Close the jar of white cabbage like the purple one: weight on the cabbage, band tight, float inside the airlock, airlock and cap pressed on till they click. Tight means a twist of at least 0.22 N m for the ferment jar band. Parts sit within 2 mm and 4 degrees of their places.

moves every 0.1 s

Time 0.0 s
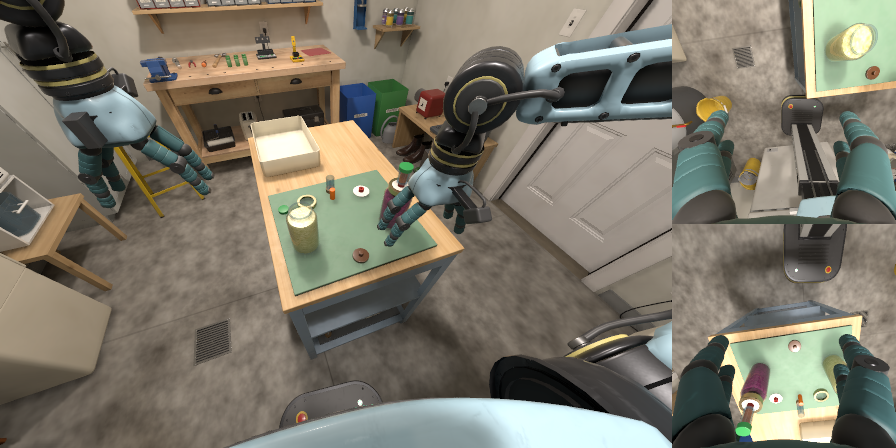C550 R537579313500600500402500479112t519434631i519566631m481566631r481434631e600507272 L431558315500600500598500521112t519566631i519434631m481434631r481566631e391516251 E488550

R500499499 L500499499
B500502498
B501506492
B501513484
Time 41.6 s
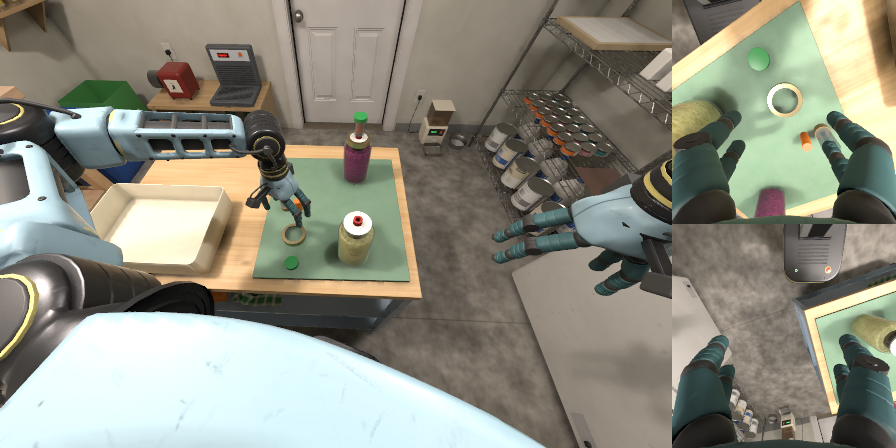C557 R577576281500600500406500535112t519434631i519566631m481566631r481434631e607504213 L466623336500600499414500550089t519552631i519447631m481447631r481553631e399548306 E521557

L498556499501491500500
L499547499501494500500
L500537498
L500522498
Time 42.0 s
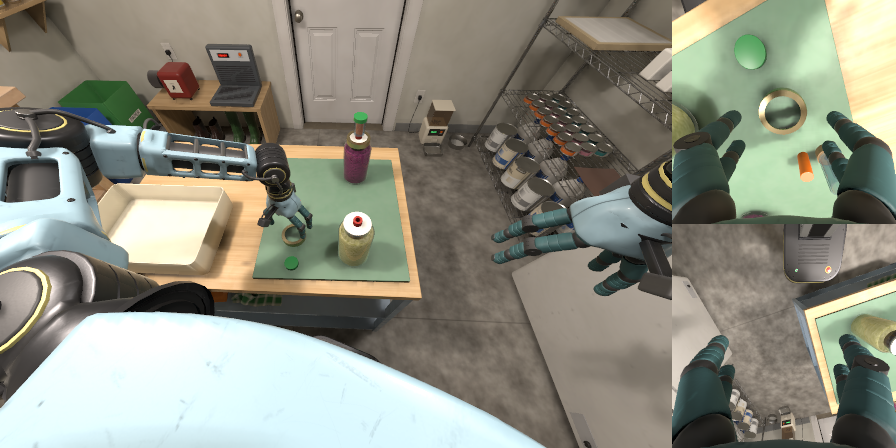C558 R577577281500600500406500535112t519434631i519566631m481566631r481434631e607505213 L466637336499600500410500543089t519552631i519447631m481447631r481553631e402552309 E521557

L500511499
L500504499
hold
hold
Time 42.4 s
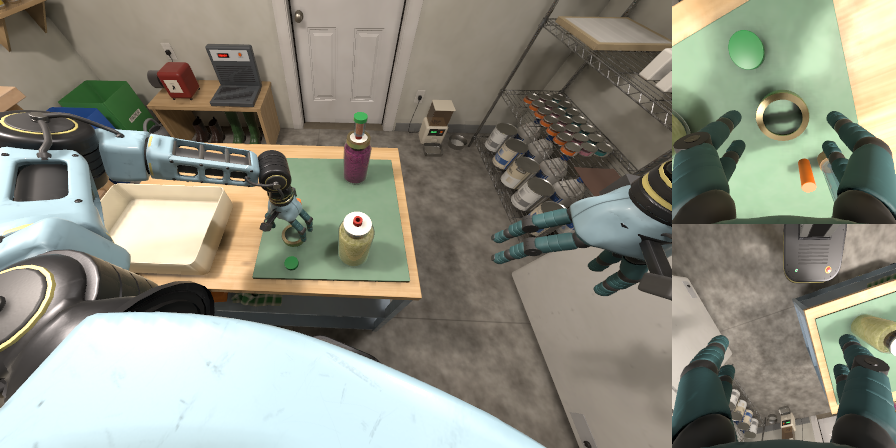C557 R577577281500600500406500535112t519434631i519566631m481566631r481434631e607505213 L466642336500600500410499543089t519552631i519447631m481447631r481553631e402553309 E521557

hold
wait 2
L500506498
L501513498499500500500
L501520498
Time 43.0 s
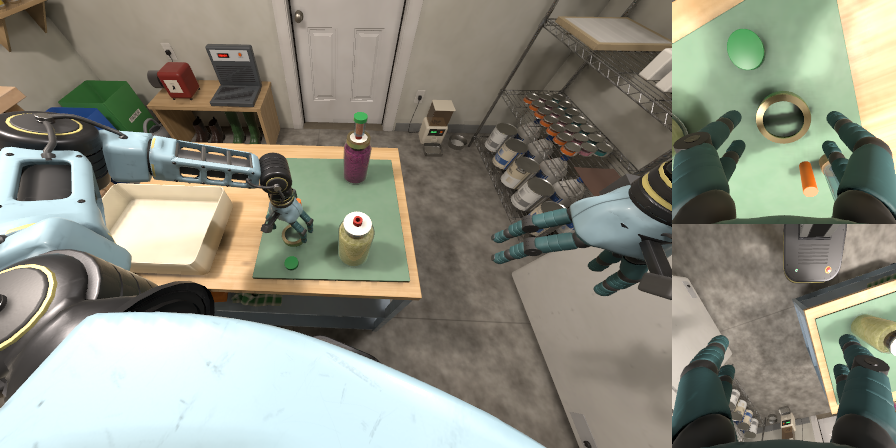C557 R577577281500600500406500535112t519434631i519566631m481566631r481434631e607505213 L466643336500600500410500543089t519552631i519447631m481447631r481553631e403554310 E521557

L501523499
L500522499
L500519499
hold
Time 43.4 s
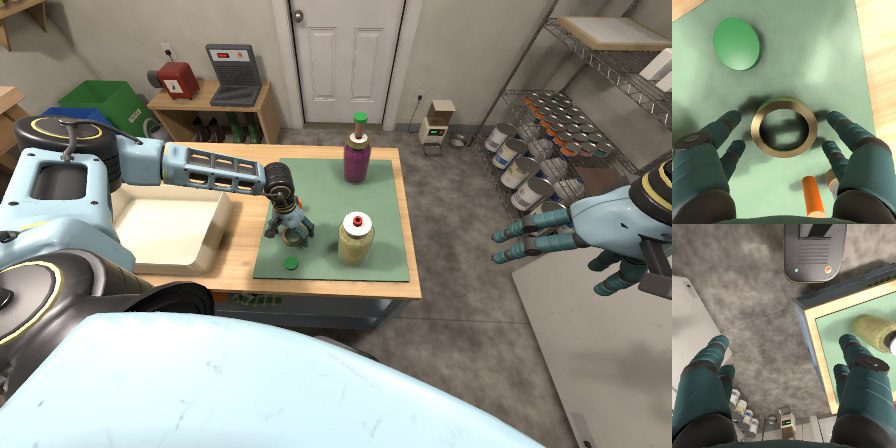C558 R577577281500600500406500535112t519434631i519566631m481566631r481434631e607505213 L466650336499600499410500543089t519552631i519447631m481447631r481553631e405556311 E521557

L500506498
hold
hold
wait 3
Lt500489500i500511500m500511500r500488500
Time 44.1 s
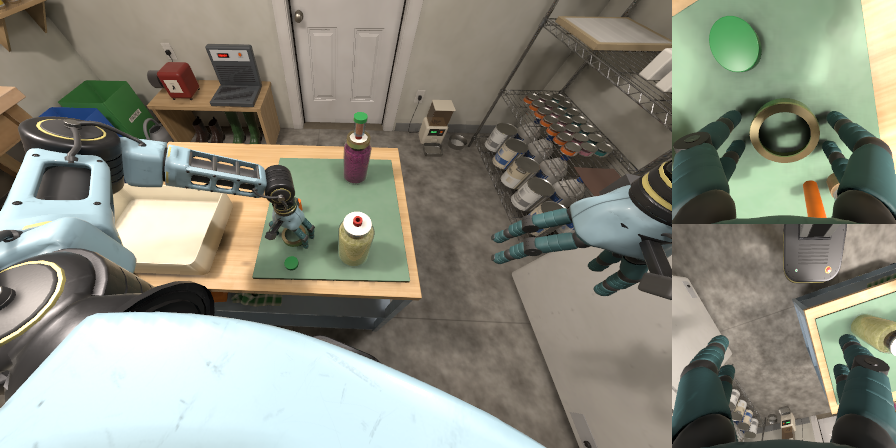C557 R577577281500600500406500535112t519434631i519566631m481566631r481434631e607505213 L466652336500600499410500543089t519552631i519447631m481447631r481553631e406557311 E521557

L499499500
Lt500489500i500511500m500511500r500489500
Lt500491500i500510500m500510500r500490500
Lt500489499i500516499m500517499r500483499
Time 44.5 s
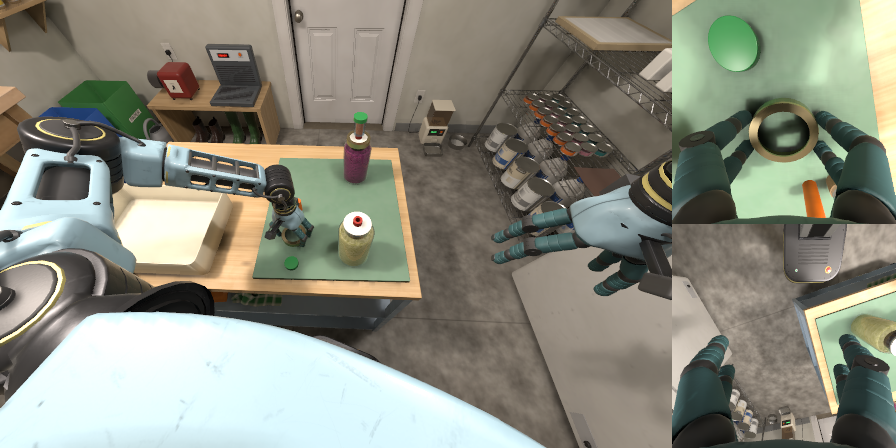C557 R577577281500600500406500535112t519434631i519566631m481566631r481434631e607505213 L466652336500600499410500543064t519540632i519459632m481459631r481540631e406557311 E521557

Lt500474494i500540489m500540489r500460489
Lt500460485i500558471m500558471r500442471
Lt500459483i500560467m500560467r500441467
Lt499465488i500554475m500554475r500447475
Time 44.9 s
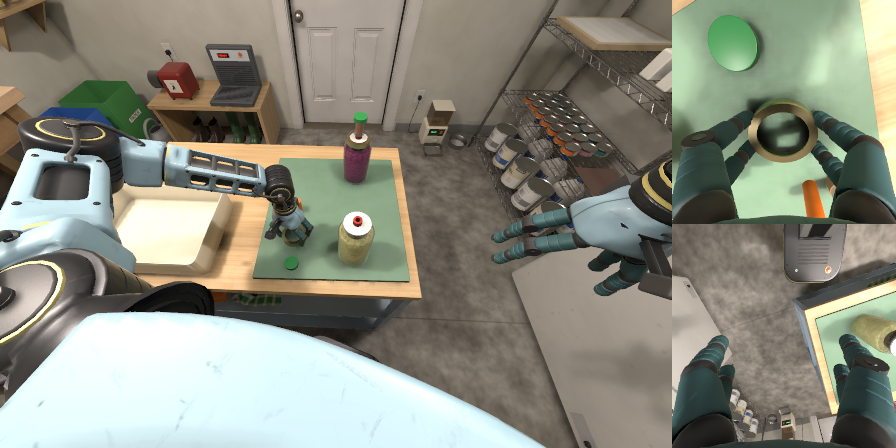C557 R577577281500600500406500535112t519434631i519566631m481566631r481434631e607505213 L466652336500600499410500543057t520535630i519461631m481462631r481537631e406557311 E521557

Lt499471492i500548482m500547482r500454482
Lt499477495i500541487m500540487r500461487
Lt499480496i500536490m500536490r500465490
R503502499501498500500 L500496499t499481496i500534491m500534491r500468491
R509506499503494499500 L500489499t499481497i500533492m500533492r500469492
R519513500507486498500 L501476499t499482497i500532492m500532492e494489497
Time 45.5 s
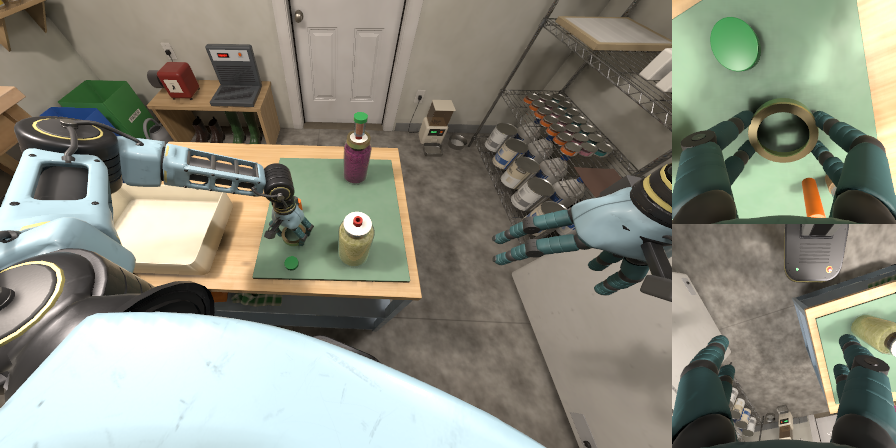C558 R578578281500600501405500532112t519434631i519566631m481566631r481434631e608505212 L466650336500600500410500543059t519537630i519461631m481461631r481538631e405557311 E521557

R529522501511478497500 L500462498e491486494
R534533505517469497500 L501448498t500481497i500533492m500533492r500468492e487482491
R533543509522462498500 L501437498t500480496i500534491m500534491r500467491e484481488
R522550515527458500500 L503434498500499500500e488483490
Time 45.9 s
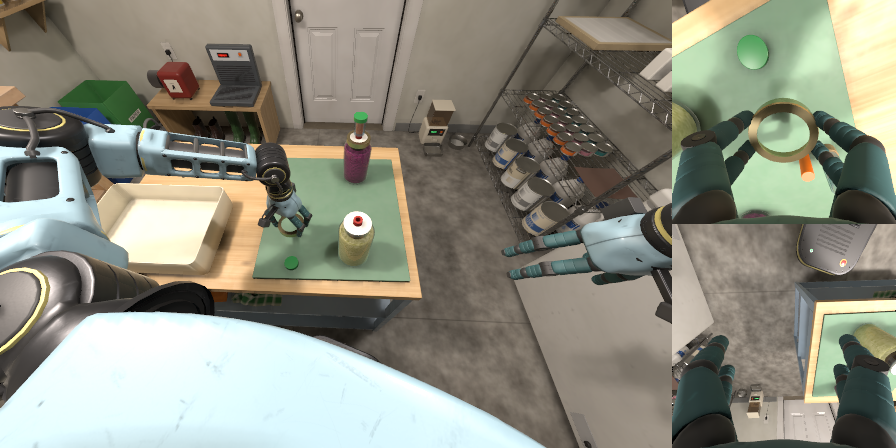C557 R588588284499598519400499500112t519434631i519566631m481566631r481434631e616518205 L466634336500600500410500543059t519536630i519461631m481462631r481538631e401551308 E521557

R504555521529457503500e525590472 L506437496e492483494
R483556525530459505500e516583483 L512443495
R464553528529464508500 L519450493t499481497i500533492m500533492r500468492
R451548527527469509500 L528455491
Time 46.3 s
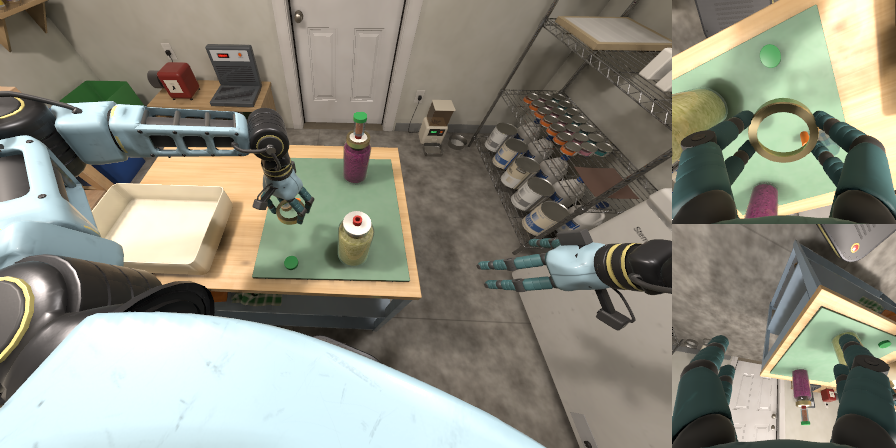C557 R584604292479588543409499458112t519434631i519566631m481566631r481434631e622544198 L470617335500600500409500542059t519537630i519461631m481462631r481538631e400546307 E521557

R443542526524475511500 L537460487
R438537523521479512500 L546464484
R434532521519482513500 L554468480500500500500
R431528518518484513500 L560471479t499480496i501534491m501534491r501467491
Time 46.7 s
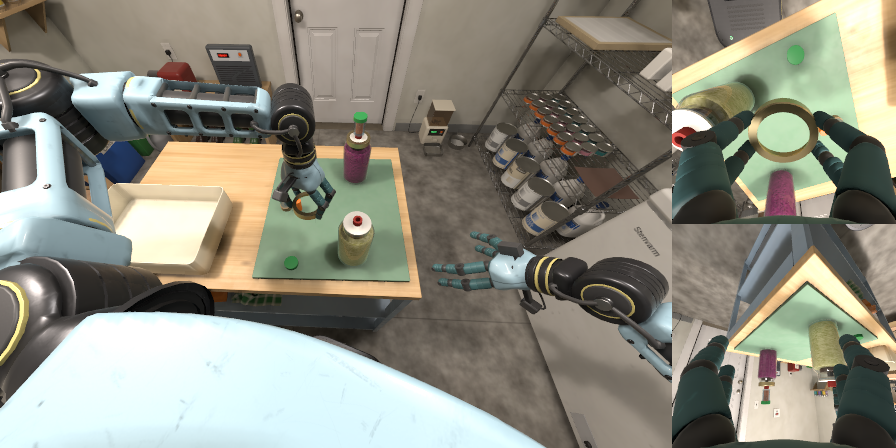C557 R567615299460575553420499440112t519434631i519566631m481566631r481434631e619573199 L482607331499600500409499542059t519537630i519461631m481462631r481538631e408541313 E521557

R428525516517486514500 L563473478e556480524
R427523513516487514500 L561478478e557482520
R426521510515488515500 L557485480e554484515
R428522512513490513500 L547497482e546492511
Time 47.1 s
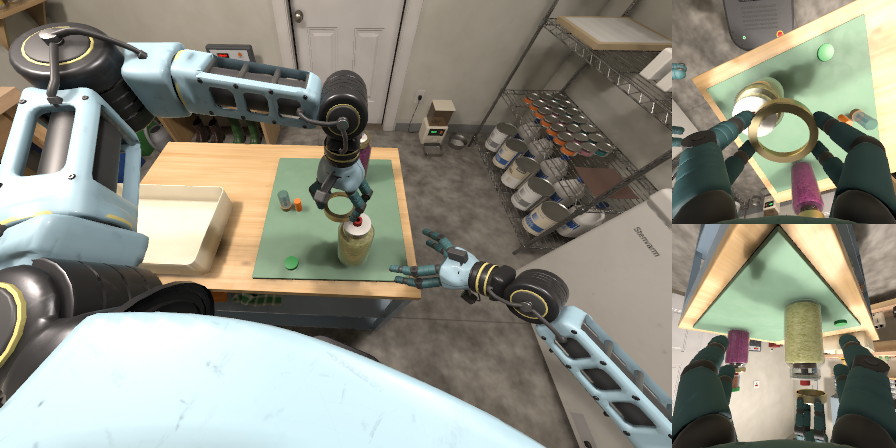C557 R542623304440556557431500427112t519434631i519566631m481566631r481434631e610592203 L503599324499600500409499542059t519537630i519461631m481462631r481538631e426536320 E521557

R431523517511492511500 L536509487e537499508
R439525522507495508500 L524518491e526506506
R448524525504497505500 L514523495e516510505
R459522525 L506520497
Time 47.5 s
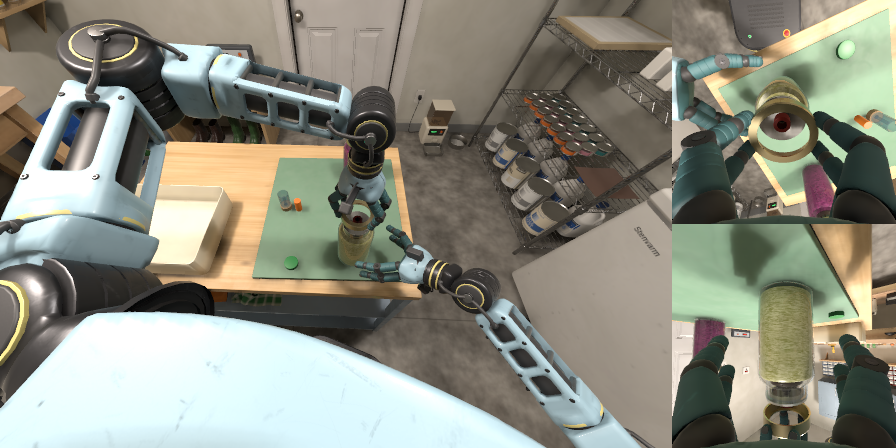C557 R524630311432546557436500423112t519434631i519566631m481566631r481434631e598605210 L511604321499600500409499542059t519537630i519461631m481462631r481538631e436536322 E521557

R466519523 L502513498
R472517521
R475516518
R481512514
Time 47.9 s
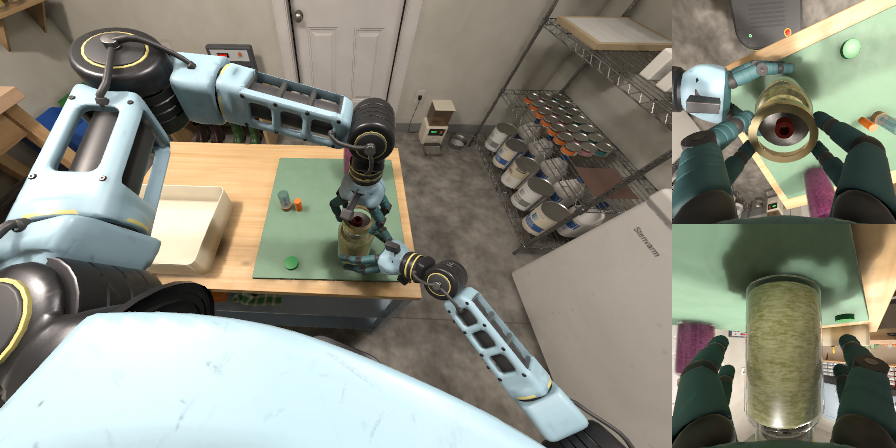C558 R515636318431545557436500423112t519434631i519566631m481566631r481434631e589611218 L512607321500600500409500542059t519537630i519461631m481462631r481538631e437537323 E521557

hold
hold
R498501500
hold
hold
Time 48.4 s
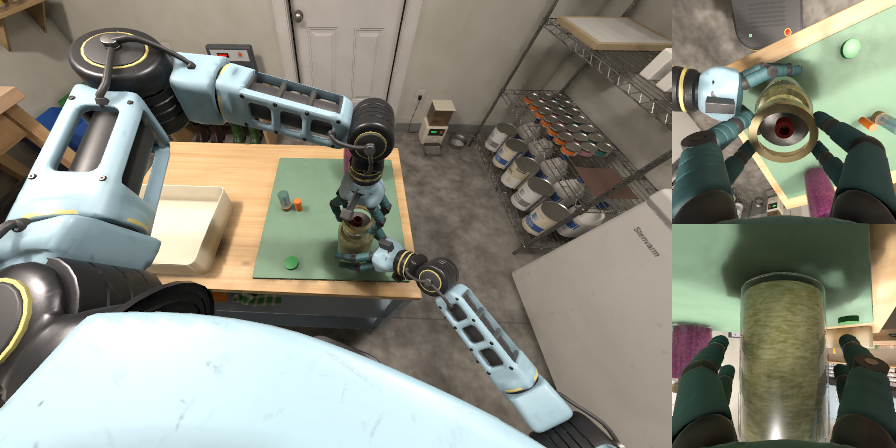C557 R513637319432545557436500423112t519434631i519566631m481566631r481434631e586612220 L512607321500600500409500542059t519537630i519461631m481462631r481538631e437538323 E521557

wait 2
R500499500t500505500i500495500m500495500r500505500 L499501499
R501499500 L499503499
Rt500505500 L499505499
Rt500504501i500494502m500494502r500506502 L499506499
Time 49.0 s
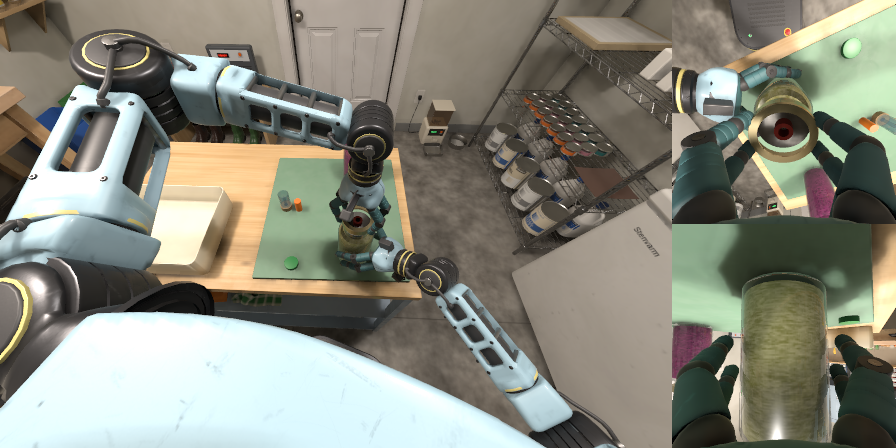C558 R513637320432545557436500423105t519440631i519561631m481561631r481439631e586612220 L512608321500600500409500542059t519537630i519461631m481462631r481538631e437538323 E521557

Rt500518502i500473503m500473503r500527503 L499506499
Rt500506501i500491502m500491502r500509502 L499505499
Rt500515501i500476501m500476501r500524501 L499505499
Rt500491498i500509497m500508497r500492497 L500506499
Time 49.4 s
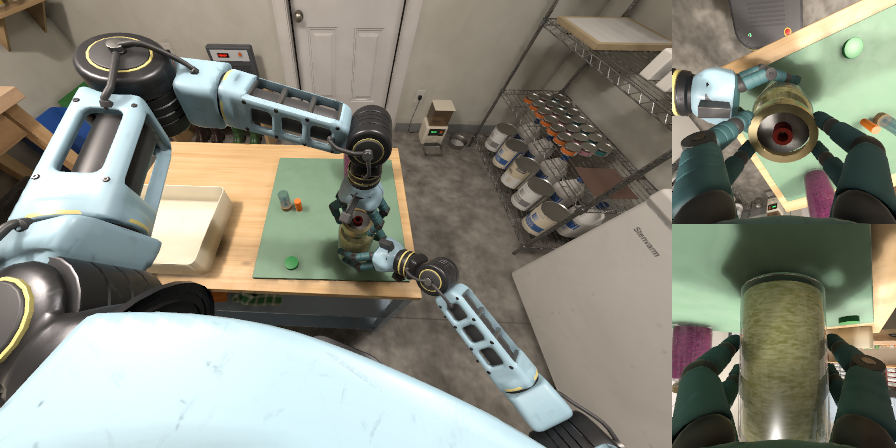C557 R513637320432545557436500423086t519449633i519551634m481551633r481448633e586612220 L512609321500600500409500542059t519537630i519461631m481462631r481538631e437539323 E521557

Rt500490497i500511496m500510496r500490496 L500509499
Rt500489497i500512496m500511496r500490496 L500510499
Rt500497499i500505498m500505498r500496498 L499508499t500481497i501533491m501533491r501468491
Ri500500501m500500501r500500501 Lt500482497i501532492m501532492r501468492
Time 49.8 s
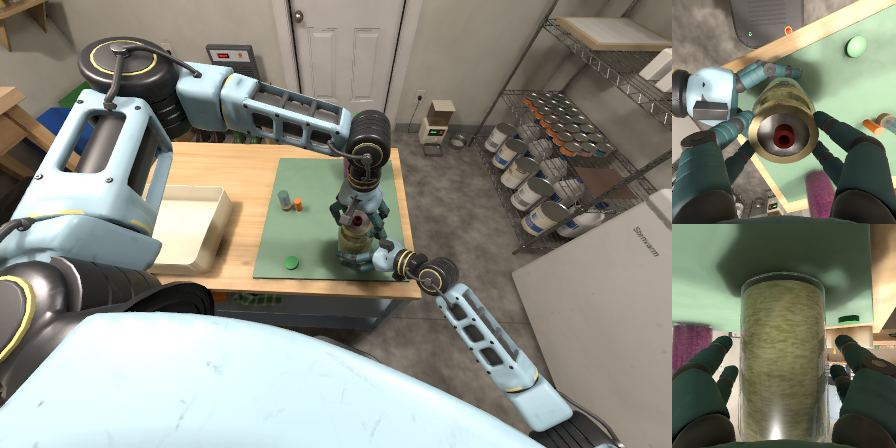C557 R513637320432545557436500423106t519439630i519561630m481561630r481439630e586612221 L512611321501600500409500542058t519536630i519462631m481461631r481538631e437540324 E521557

Rt500502501i500498501m500498501r500502501
Lt499483498i501530493m501531493r501470493
Li501530493m501530493r501470493
Li501529493m501530493r501471493
Rt500506500i500494500m500493500r500507500
Rt500507501i500493502m500493502r500507502 Li501530493m501530493r501470493
Rt500520502i500469502m500469502r500531502
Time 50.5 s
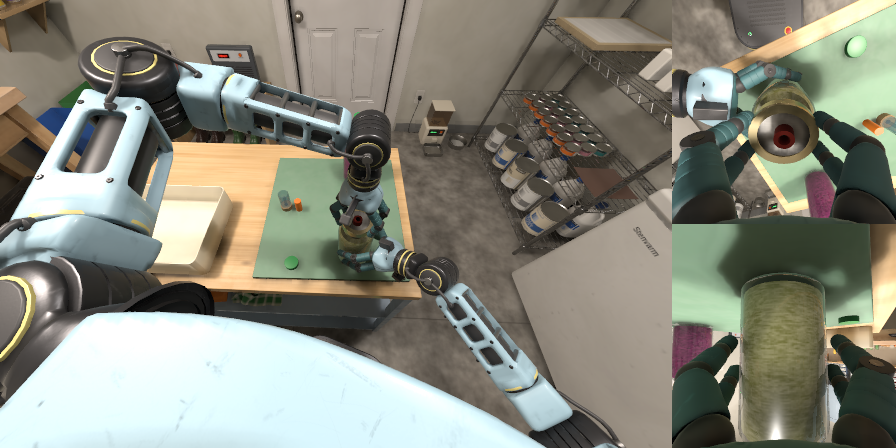C557 R513637320432545557436500423094t519445631i519556632m481555631r481445631e586612221 L512611321500600500409500542058t519537630i519462631m481462631r481538631e437540324 E521557

Rt500504500i500496500m500495500r500505500
Rt500502500i500498500m500496500r500505500
Rt500522499i500468497m500466497r500535497
Rt500541494i500441485m500440484r500561484
Rt500548489i500432475m500431474r500570474
hold
R499501499t500546490r500568475
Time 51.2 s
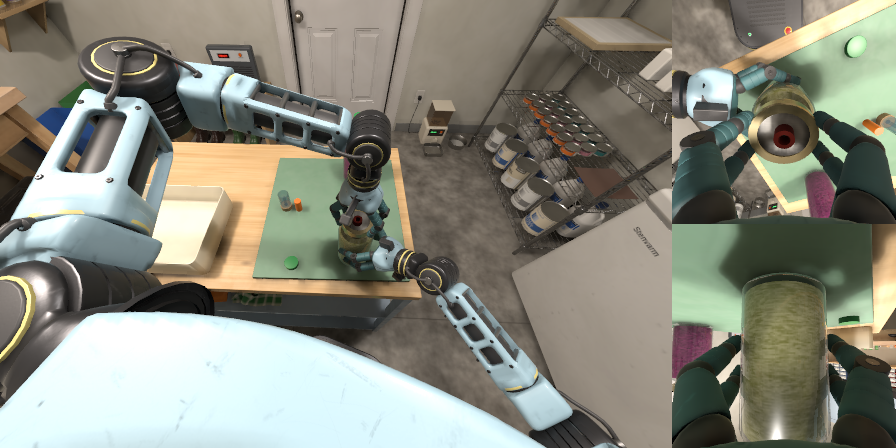C557 R513637320432545557436500423082t519451631i519549632m481550632r481450632e586612221 L512611321500600500409500542058t519537630i519462631m481462631r481538631e437540323 E521557

R499503499t500544491i500434477m500434477r500566477 L499506499500501500500
R499504499t500543492i500435479m500435478r500565478 L499506499500510500500
R499505499 L499506499500522500500i501530493m501530493r501470493
Rt500542492i500437480m500436479r500564479 L499506499500539501500i501530493m501530493r501469493
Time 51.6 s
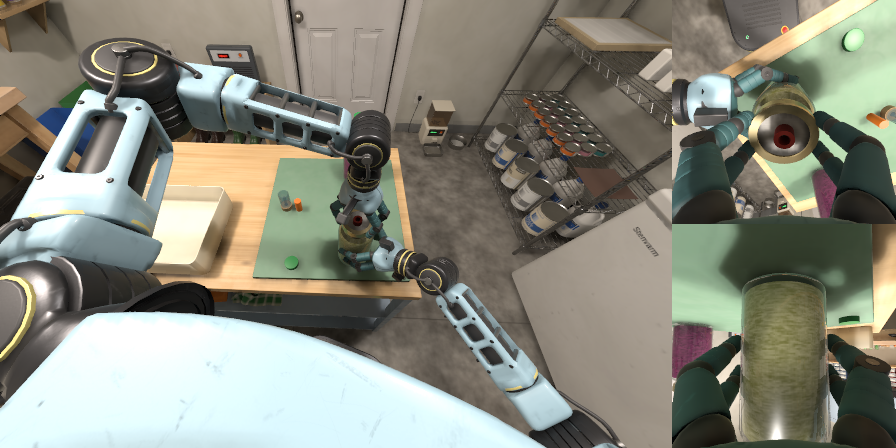C557 R513637320431545557436500423082t519451631i519550632m481550632r481450632e586612221 L512611321501600500415500553058t519537631i519462631m481462631r481538631e437540324 E521557

R499505500500500499500 L499506500500554501500i501530493m501531493r501469493
L499507500500565501500i501530493m501531493r501469493
Rr500563480 L499507499500572500500t499482497i501530493m501531492r501469492
Rt500541493i500437481m500437480 L499507499500576500500i501531493m501531492r501468492e500503500
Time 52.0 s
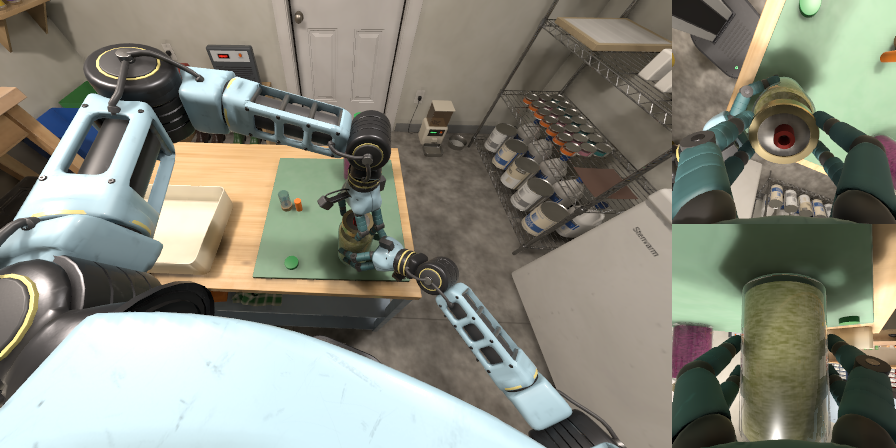C557 R513637320432545557436500423082t519451631i519550632m481550632r481450632e586612221 L512611322500600500466500594058t519537630i519462631m481462631r481538631e437541324 E521557

Ri500438481 L499507499500578500500i501531493m501531492r501468492
Rr500562481 L499506499500578501500t500481497m500531493
L499506499500578501500
L499507499500578501500
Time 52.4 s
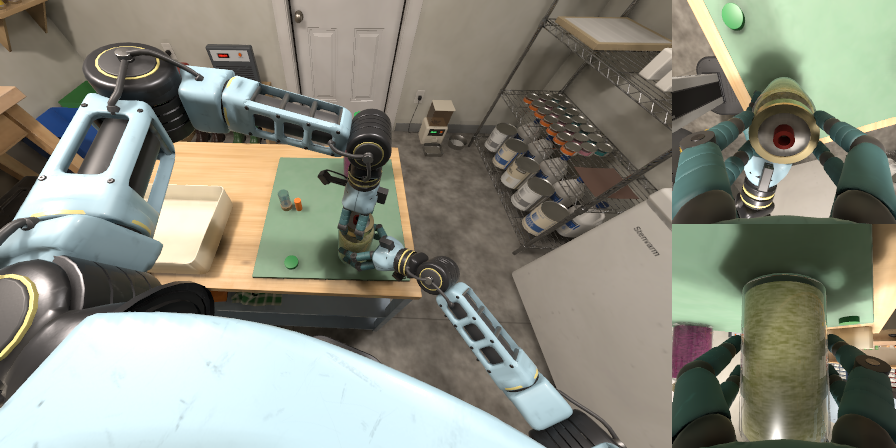C557 R513637320432545557436500423082t518451631i519550632m481550632r481450632e586612221 L512611322500600500547500589058t520537630i519462631m481462631r481539631e437541324 E521557

L499507499500578500500
L499507499500578500500e500505501
L499507499500578500500e500504501
L498507499500578500500e501501500
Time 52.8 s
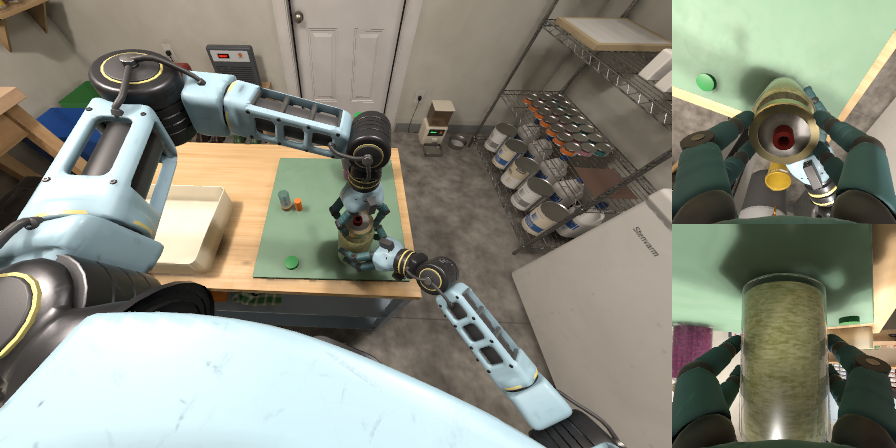C557 R513638320432545557436500423082t518451631i519550632m481550632r481450632e586613221 L512612322500600501597500526058t520537630i519462631m481462631r481538631e437543324 E521557

L498507498499578501500e500502500
L498506498500578501500
L498507498499578501500
L498507498499578500500
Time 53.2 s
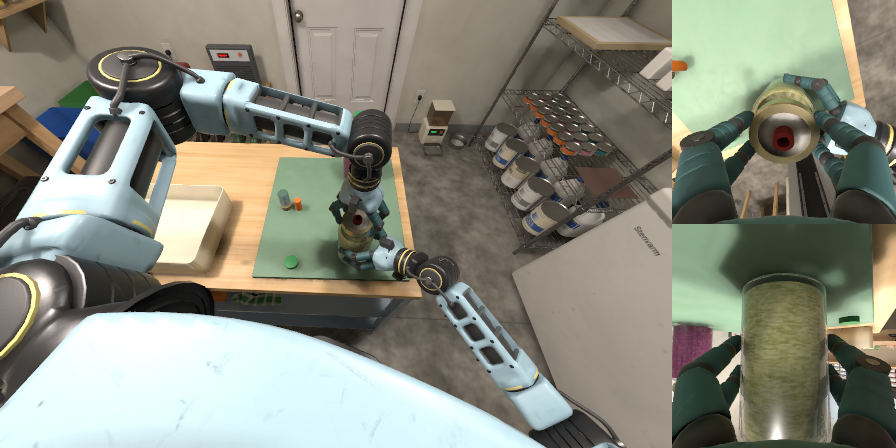C557 R513636320432545557436500423082t518451631i519550632m481550632r481450632e586612221 L512611322500600501584500446058t520537630i519462631m481462631r481538631e437542324 E521557

L498507498499578500500
L498507499500578500500e499505501
L498507499500578501500e500503501
L498507499500578501500i500530494m500530494r500469493e500503501
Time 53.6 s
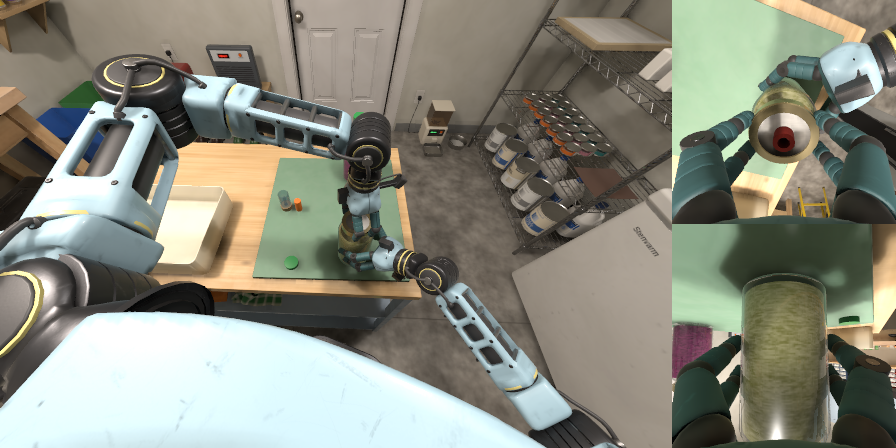C557 R513637320432545557436500423082t518451631i519550632m481550632r481450632e586612221 L512612322500600501527500404058t520537630i519462631m481462631r481538631e436544324 E521557

L498507499500578501500e501503500
Re500501500 L498507499499578501500e500503500
L498506499499577501500
L498505499500575501500
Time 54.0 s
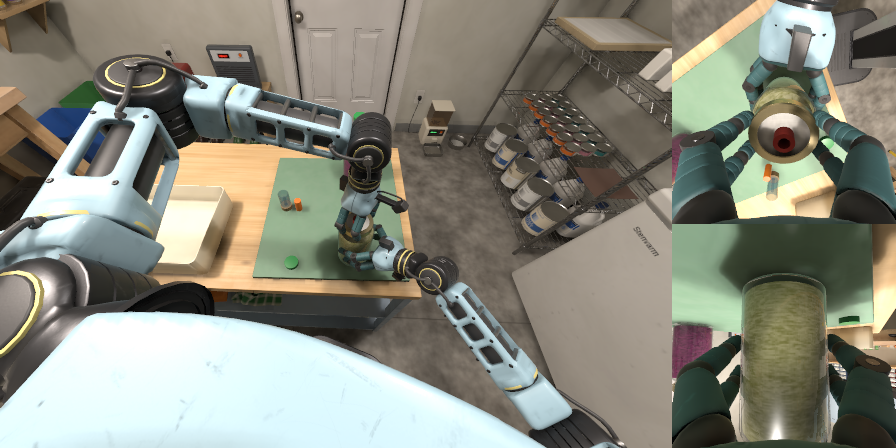C557 R513637320432545557436500423082t518451631i519550632m481550632r481450632e586612222 L512612321500600500440500420058t520536630i519462631m481462631r481538631e437544324 E521557

L498504499500571500500t499483497i500529494m500529494r500470494
L498502499500561500500
L498501500499549501500r500471494
L498500500500532501500i500528494
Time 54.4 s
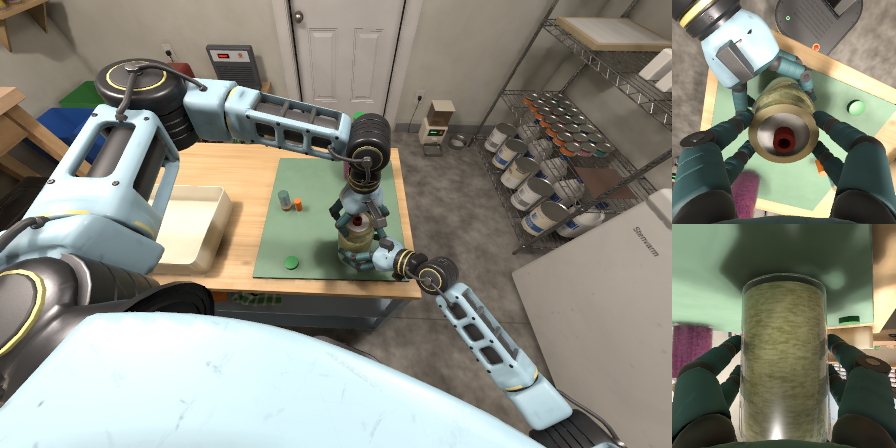C557 R513637320432545557436500423082t518451631i519550632m481550632r481450632e586612221 L512612321500600500404500472058t520536630i519462631m481462631r481538631e436545324 E521557

hold
L498500499500507500500
hold
hold
hold
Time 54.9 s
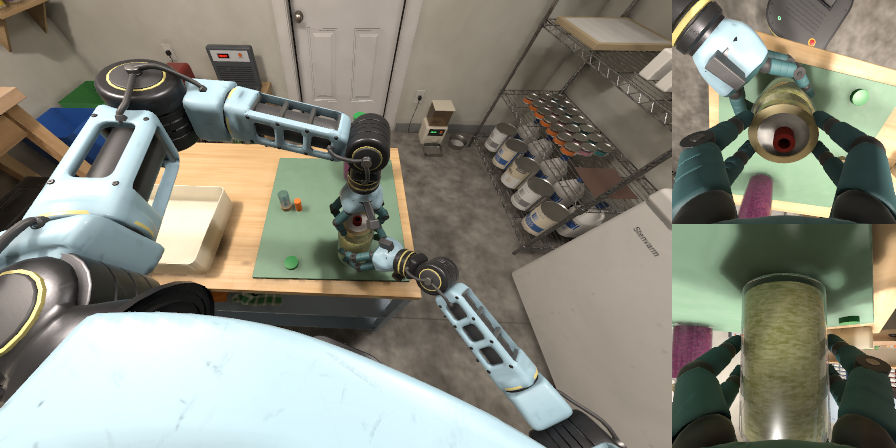C557 R513637320432545557436500423082t518451631i519550632m481550632r481450632e586612221 L512612321500600501402500481059t520537630i519461631m481461631r481538631e436545324 E521557

Lt500492499i500514498m500515498r500485498
Lt501500500i500501500m500501500r500501500
Lt500502500i500498500m500498500r500502500
L499500500t500504500i500497500m500497500r500504500
Lt499510500i500492500m500492500r500509500
Li500492500m500492500
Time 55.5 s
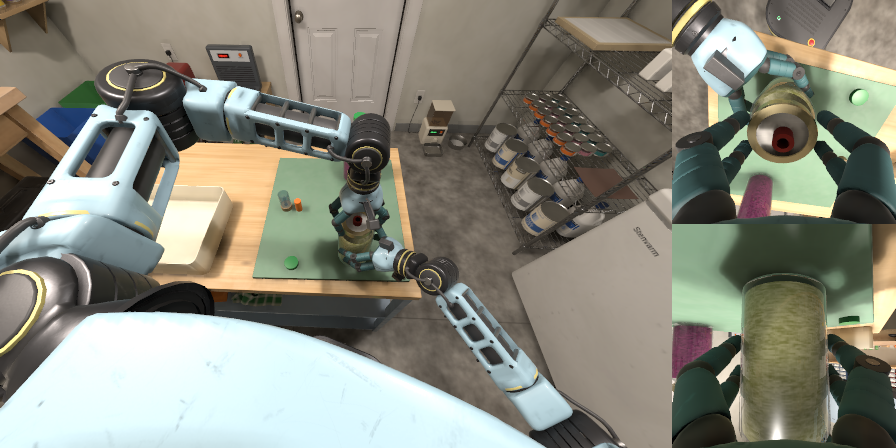C557 R513637320432545557436500423082t518451631i519550632m481550632r481450632e586612221 L512612321500600500402500481073t520544630i519455631m481455631r481544631e436545324 E521557

Li500495500m500495500r500505500
Lt499502501i500499500m500499500r500501500
L500500500500495500500i500501500m500501500
R499505499 L499501500500486500500
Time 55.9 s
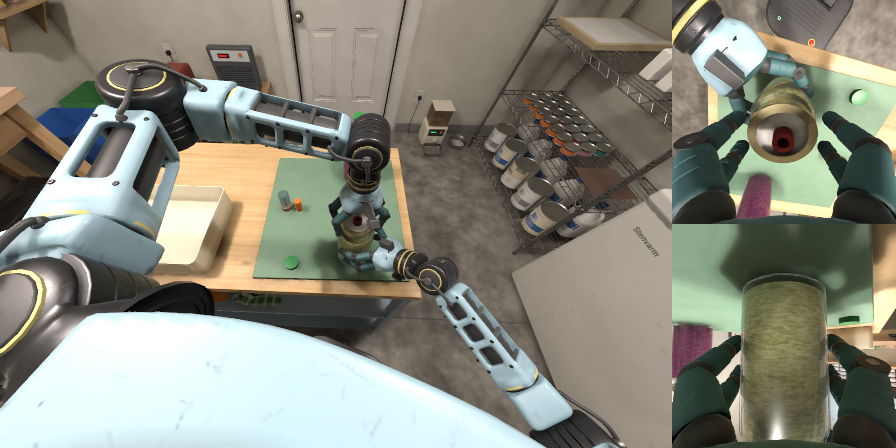C557 R513637320432545557436500423082t518451631i519550632m481550632r481450632e586612221 L512612321500600500402500479079t519548631i519452631m481452631r481547631e436545324 E521557

L499501500500471500500e501498500
L499501499500456500500
L500500499500444500500
L500500499500436500500
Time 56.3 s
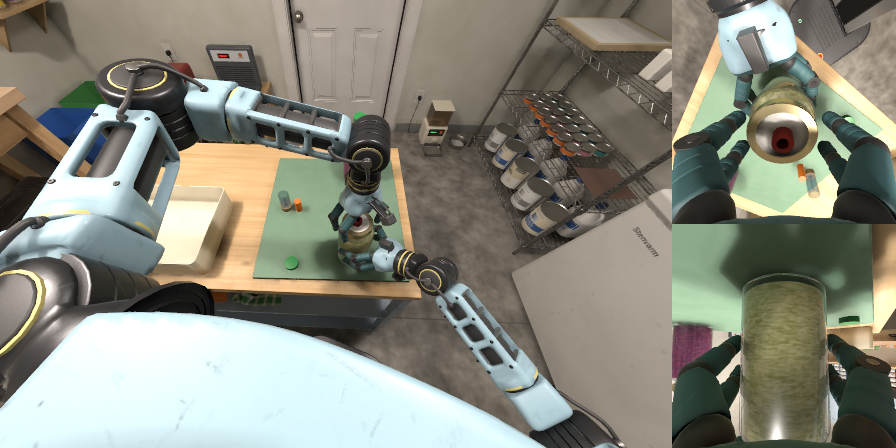C557 R513638320432545557436500423082t518451631i519550632m481550632r481450632e586612221 L512613321499600500421500438079t518548631i519453631m481452631r481547631e436545324 E521557

L500500500500431500500e501498500
L499500500500429500500
L499500500501428500500
L499500500501428500500
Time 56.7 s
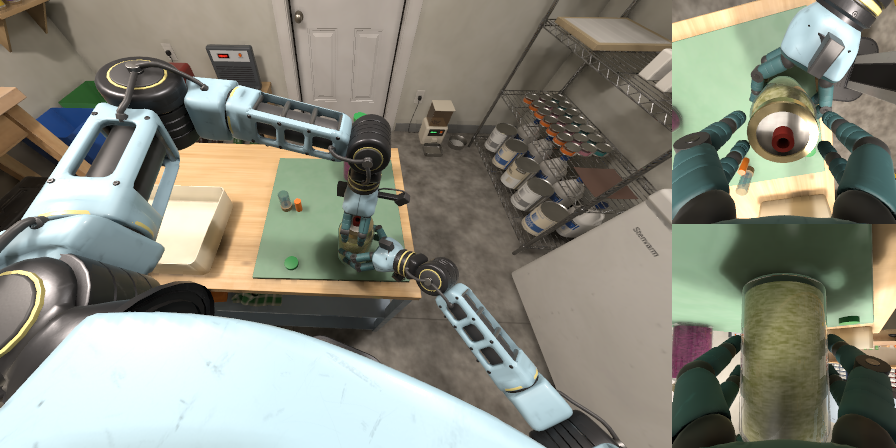C557 R513638320432545557436500423082t518451631i519550632m481550632r481450632e586612221 L512613321499600500485500401079t518548631i519453631m481452631r481547631e437545324 E521557

L499500500501428500500e499498500
L500500499500428499500
L500500499500428499500
L500500499500428500500e500497500
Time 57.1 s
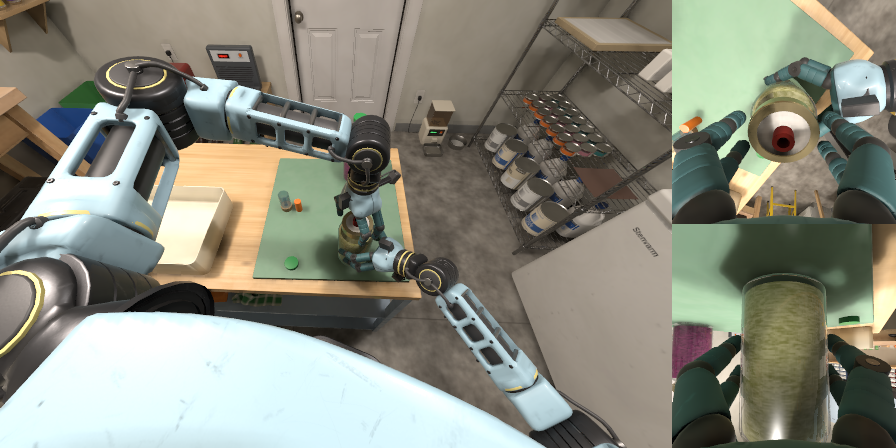C557 R513638320432545557436500423082t518451631i519550632m481550632r481450632e586612221 L512613321500600500558500419079t518548631i519453631m481452631r481547631e437545324 E521557

L499500500500429500500
L499499500500431500500
L499500500501439500500
L499500500501449500500
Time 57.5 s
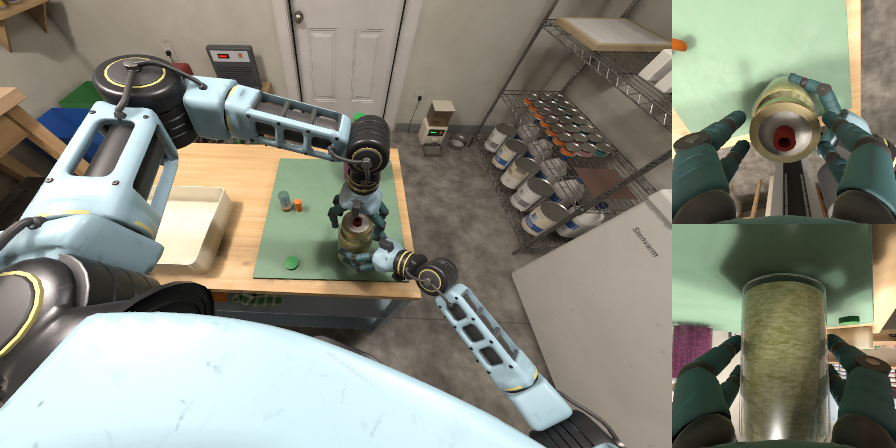C557 R513638320432545557436500423082t518451631i519550632m481550632r481450632e586612221 L512613321500600500595500470079t518548631i519453631m481452631r481547631e436544324 E521557

L500500500500464500500e501496499
L500500499500479500500
hold
hold
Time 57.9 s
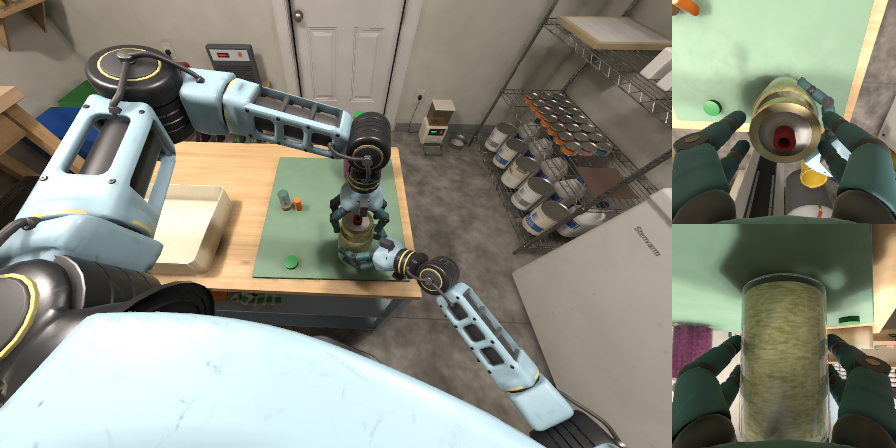C557 R513636320432545557436500423082t518451631i519550632m481550632r481450632e586612221 L512612321500600500600500501079t518548631i519453631m481452631r481547631e437542324 E521557

L499499500500499500500
hold
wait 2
Lt500495500i500507500m500506500r500494500
Lt500489500i500512500m500512500r500488500
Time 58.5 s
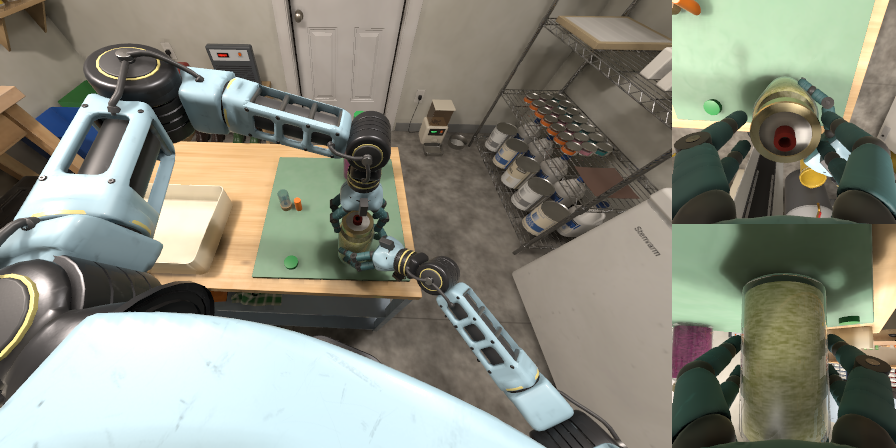C557 R513636320432545557436500423082t518451631i519550632m481550632r481450632e587612221 L511612321500600500600500502073t518545631i519456631m481455631r481544631e437541324 E521557

Lt500489500
Lt500490499i500517499m500517499r500483499
Lt500474495i500539489m500539489r500460489
Lt500459486i500558471m500557471r500442471
Lt500457484i500559467m500559468r500440467
L499500500t500461487i500556471m500555472r500444471
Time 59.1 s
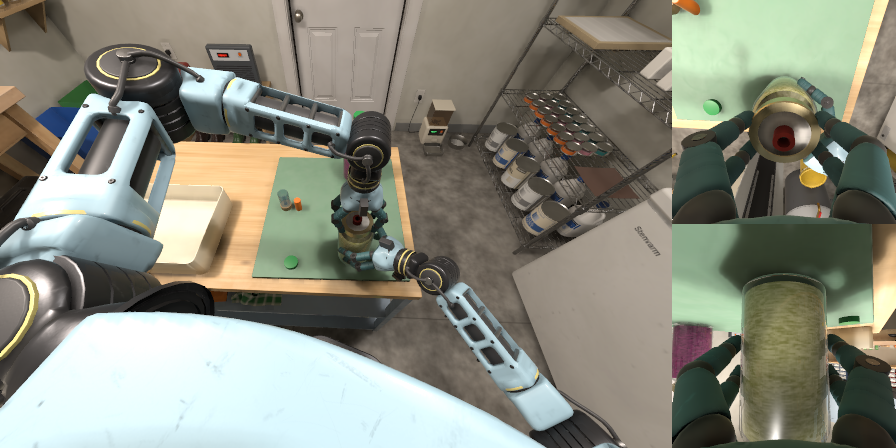C557 R513636320432545557436500423082t518451631i519550632m481550632r481450632e586612221 L512612321500600500600500502059t519539631i519463631m481463631r481537631e437541324 E521557

Lt499465490i500552477m500550478r500449477
L499503500t499469492i500547481m500546482r500454482
L499506500500502500500t499472494i500544484m500542485r500457485
L499506500500510500500t499474494i500542486m500540487r500459486
L499506500500521500500t499475495i500540487m500539488r500461488
L499506500500537500500m500538488
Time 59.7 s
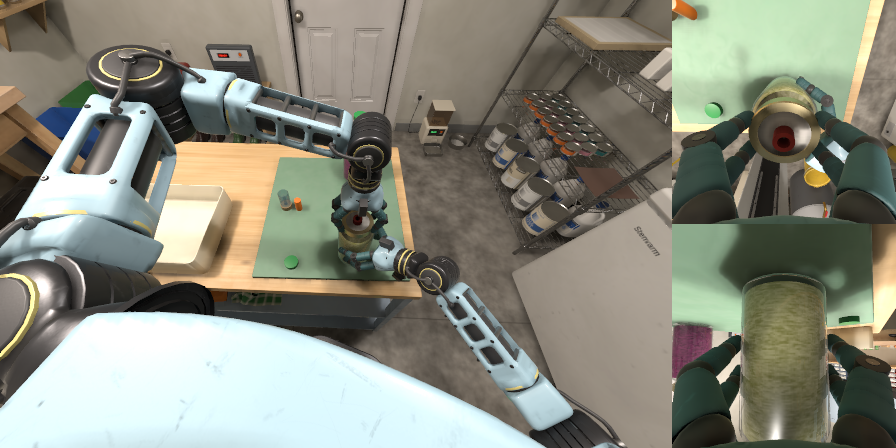C557 R513637320432545557436500423082t518451631i519550632m481550632r481450632e587612221 L512612321500600500600500497060t519539631i519462631m481463631r481537631e437542324 E521557

L499506500500551500500r500462488
L499506500500562500500
L499506500499569500500r500461488
L499506500499572500500e498504501
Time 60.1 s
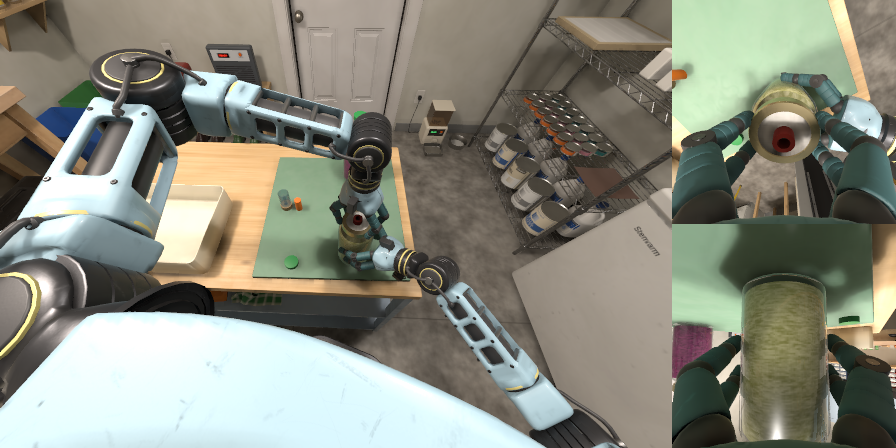C557 R514637320432545557436500423082t518451631i519550632m481550632r481450632e587612221 L512612321499600500580501440060t519539631i519462631m481463631r481537631e437543324 E521557

L499505500499573500500e500501500
L499505499500574500500
L499505499500574500500
L499505499499572500500
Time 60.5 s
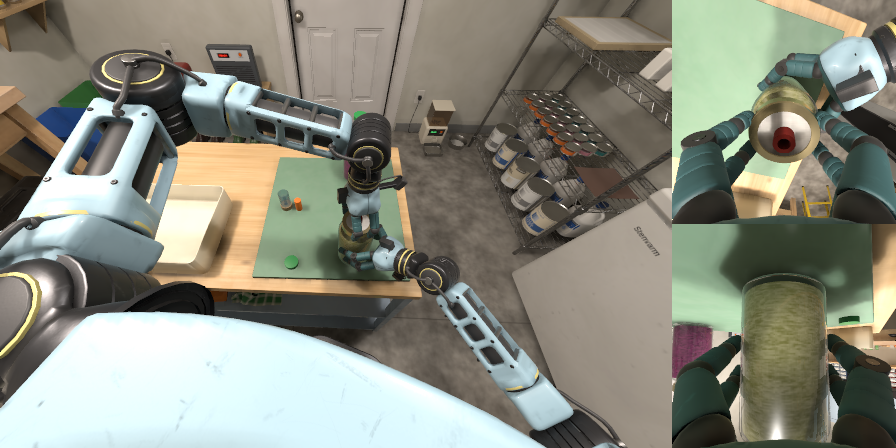C557 R513636320432545557436500423082t518451631i519550632m481550632r481450632e587612221 L512612322500600501515501401060t519539631i519462631m481463631r481537631e437543324 E521557

L499505499499568500500
L499505499499558500500
L499504498499547500500
L499504498499533500500e501499500
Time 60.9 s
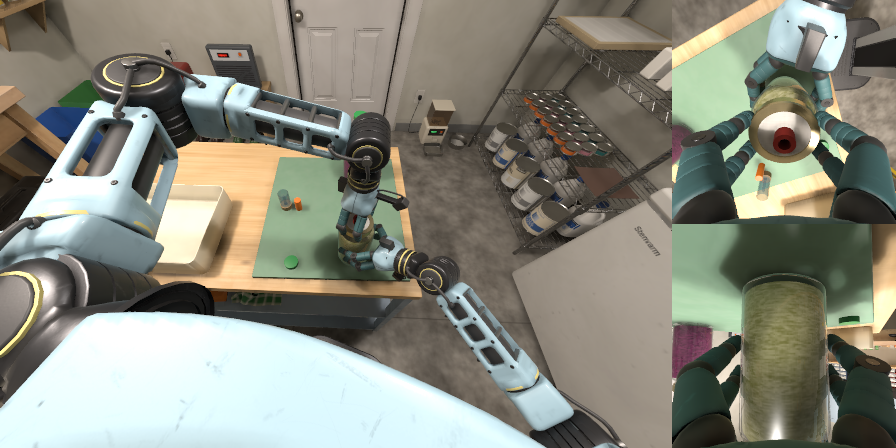C557 R513636320432545557436500423082t518451631i519550632m481550632r481450632e587612221 L512612321500600501451501413060t519539631i519462631m481463631r481537631e436544324 E521557

L499504498499522500500e501498500
L499504498499515500500e502498500
L499504498500512501500e502503501
L499504498500511501500e500504501
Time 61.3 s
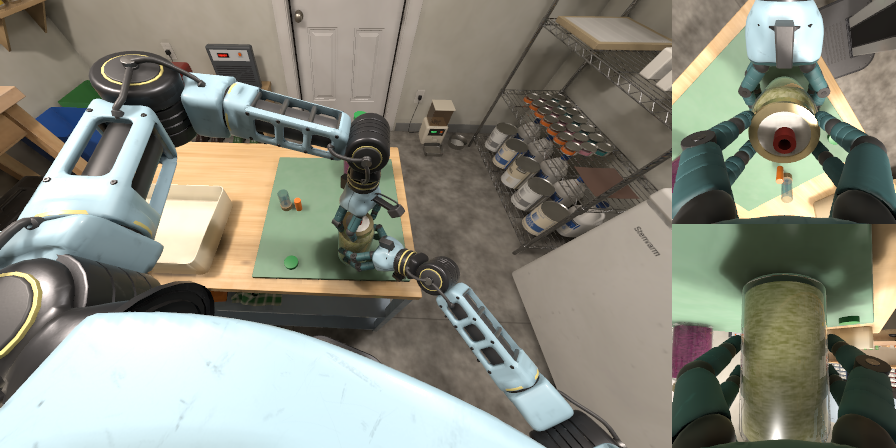C557 R513637320432545557436500423082t518451631i519550632m481550632r481450632e587612221 L512613321500600501434501425060t519539631i519462631m481463631r481537631e436543324 E521557

L499504498500510501500e500504501
L499504498499510500500e501501500
L499504498499510500500e501501500
L499504498499510500500
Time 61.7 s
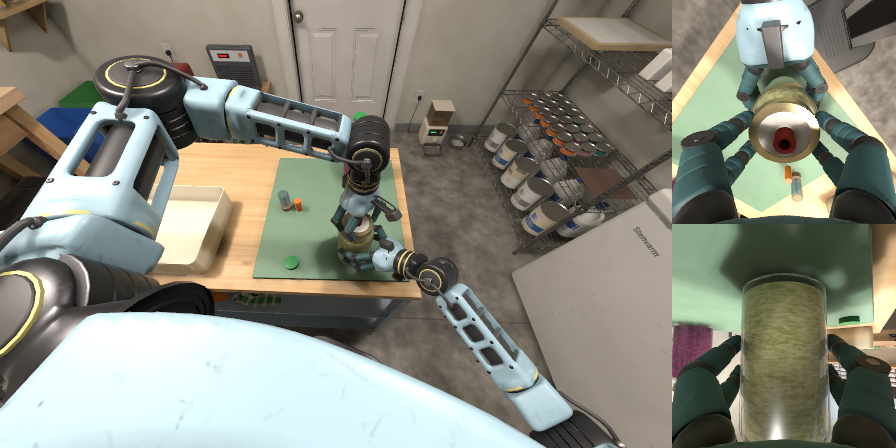C557 R513637320432545557436500423082t518451631i519550632m481550632r481450632e586612221 L512613321500600501428501431060t519539631i519462631m481463631r481537631e437544324 E521557

L499504498499510501500
L499504498499509501500
R500500500500500500500 L500500500500500500500
hold
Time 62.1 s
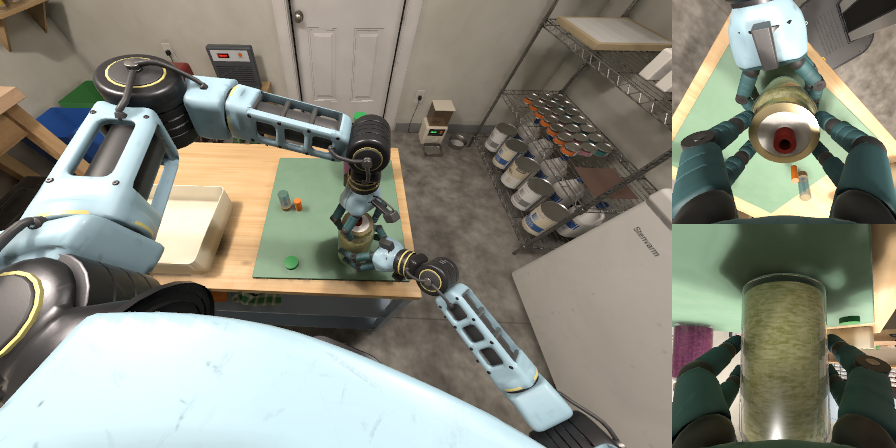C557 R513637320432545558435500424082t518451631i519550632m481550632r481450632e586612221 L512613321500600501422500437060t519539631i519462631m481463631r481537631e437544324 E521557

hold
Li501539487m501538488r501462488
hold
Rt500538494i500443485m500442484r500557485 Lt499477496i501536490m501534490r501465490
Rt500517500i500472499m500472499r500528499 Lt500490499i500517498m500516498r500484498
Rt500499500i500501500m500501500r500499500 Lt500501500i500499500m500499500r500501500
Rt500497500i500503500m500503500r500497500 Lt500502500i500497500m500498500r500502500
Rt500496500i500504500m500504500r500496500 L499500499t500504500i500496500m500496500r500504500
